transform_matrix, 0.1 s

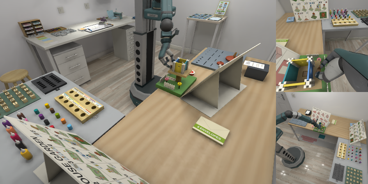R 519 -561 926, 64 12 -76, -36 -82 -44, 6, tips 16 31 124, 16 60 126, 7 44 67. Base. Camera 877 -1315 1357, -50 60 -62, 78 63 -2
matrix: 0.680 -0.361 0.638 0.519 -0.554 -0.823 0.124 -0.561 0.480 -0.438 -0.760 0.926; gripper: 0.006; thumb: 0.016 0.031 0.124; index: 0.016 0.060 0.126; middle: 0.007 0.044 0.067
base: 0.000 0.000 0.000

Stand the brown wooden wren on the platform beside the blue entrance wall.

matrix: 0.691 -0.349 0.633 0.520 -0.537 -0.834 0.127 -0.561 0.484 -0.428 -0.763 0.925; gripper: 0.000; thumb: 0.017 0.038 0.123; index: 0.017 0.053 0.124; middle: 0.006 0.044 0.067
